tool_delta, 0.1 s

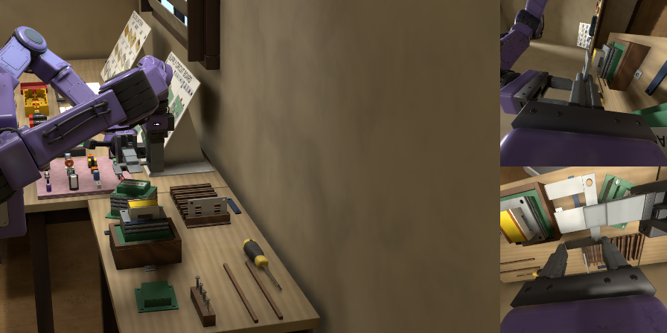R -214 653 1784, 0 100 0, -27 0 96, 64. L -269 663 1792, 28 0 -96, 0 100 0, 5. Base. Camera 1591, 1 35 94, 100 -2 0

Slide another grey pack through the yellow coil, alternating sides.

R500500500500500500459 L500500500500500500495 B500500500
